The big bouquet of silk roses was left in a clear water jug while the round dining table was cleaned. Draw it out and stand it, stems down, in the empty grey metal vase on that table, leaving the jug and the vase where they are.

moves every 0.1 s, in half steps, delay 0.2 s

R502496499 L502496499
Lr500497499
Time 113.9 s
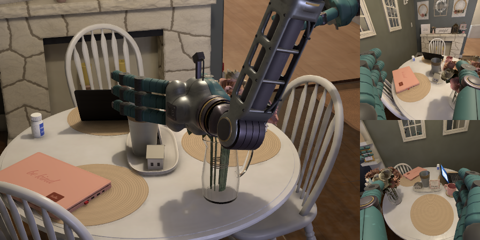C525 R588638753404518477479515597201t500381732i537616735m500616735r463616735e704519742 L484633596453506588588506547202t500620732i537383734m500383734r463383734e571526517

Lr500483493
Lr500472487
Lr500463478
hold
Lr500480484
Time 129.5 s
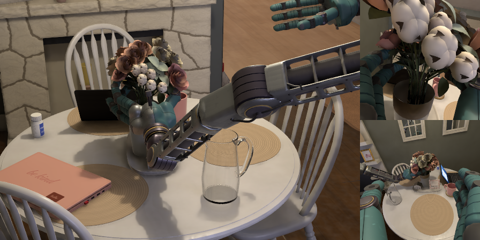C525 R589638753404518477480515597201t500381732i537616735m500616735r463616735e704519742 L462689727480473594598487517101t500572731i537414735m500443735r463376732e542636590

L496536495492498500500t500525498i500481498m500472499r500476484
L498532494490498501500t500532497i500481499m500479500r500485488
L498526494492498500500t500521499i500487500m500486500
L501526496492498500500t500504501i500495501r500494495
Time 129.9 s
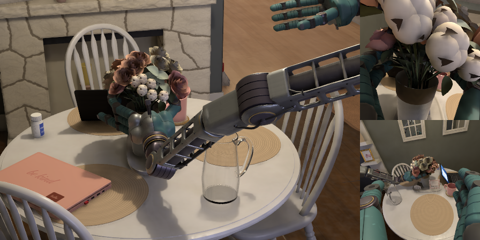C525 R589638753404518477480515597201t500381732i537616735m500616735r463616735e704519742 L461698727480477595598488518159t500596731i537393734m500409735r463344714e545642593

L501528498492498500500t500497502i500502501r500494494
L499524498491498499500t500495502i500504501
L501524498493500498500t500499501i500504500m500499500r500498498
L501516498496500499500i500504500
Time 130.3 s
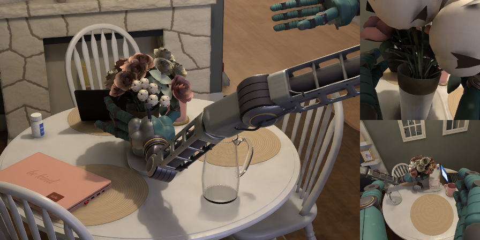C525 R589638753404518477480515597201t500381732i537616735m500616735r463616735e704519742 L461704727479482596597490520180t500606732i537384735m500398735r463337708e545643593

L501512498496500499500i500504500
L501502498i500504500
Li500504500
Li500504500
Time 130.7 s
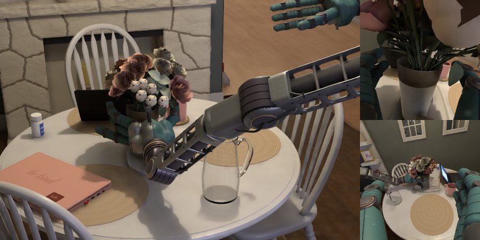C525 R589638753404518477479515597201t500381732i537616735m500616735r463616735e704519742 L461708727479486597597489520181t500606732i537390735m500397735r463336707e546645594

Li500504500
Li500504500
hold
hold
hold
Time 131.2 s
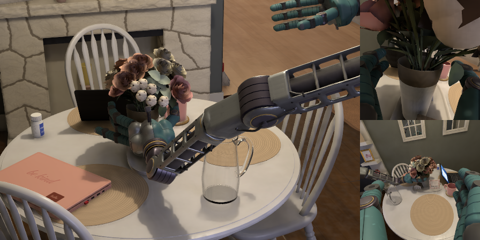C525 R589638753404518477479515597201t500381732i537616735m500616735r463616735e704519742 L461708727479486597597489520180t500606732i537397735m500397735r463336707e546644594

L503494497
hold
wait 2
L503496491
L507496481
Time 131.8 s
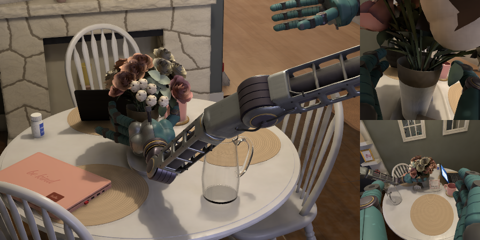C525 R589638753404518477479515597201t500381732i537616735m500616735r463616735e704519742 L461708727479486597597489520180t500605732i537397735m500397735r463336707e546644594

L508496466498500501500
L510494451496500499500
L512494436e479460452
L515494426496502499500t500504500i500496500m500496500e478460448
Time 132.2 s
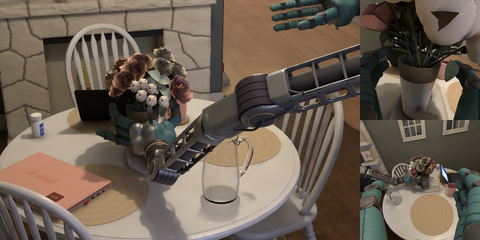C525 R589638753404518477479515597201t500381732i537616735m500616735r463616735e704519742 L462708723478487597597490521180t500605732i537397735m500397735r463336707e544642590

L520496421494504500500t500509500i500490500m500490500
L518494415494504500500t500513500i500490500m500487500
L521494410494504502500i500490500
L520494406493504504500
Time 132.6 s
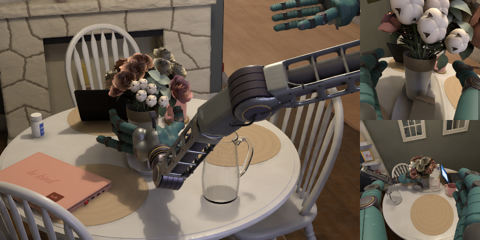C525 R589638753404518477479515597201t500381732i537616735m500616735r463616735e704519742 L465708709476491597597490523194t500612732i537390735m500390735r463336707e538632577

L521494404493504504500t500502500
L521492404492504502500
L521494412494506502500i500501500
L516492428495506504500
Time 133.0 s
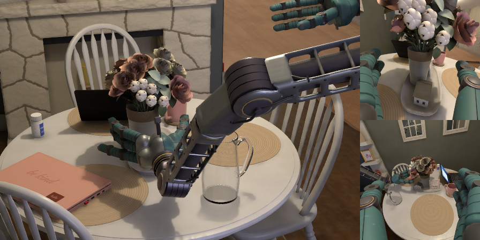C525 R589638753404518477479515597201t500381732i537616735m500616735r463616735e704519742 L469708691476496597597492524202t500619732i537383735m500383735r463336707e536622561

L511496448
L507496469498504501500
L505498484
hold
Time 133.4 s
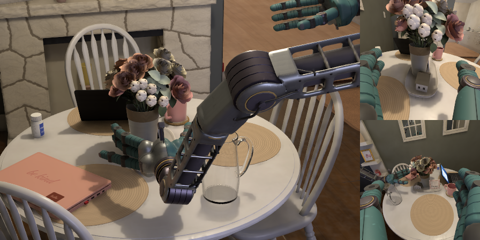C525 R589638753404518477479515597201t500381732i537616735m500616735r463616735e704519742 L472707678478500597597495522202t500620732i537384735m500383735r463336707e535614551

L501496498501500502500
hold
hold
hold
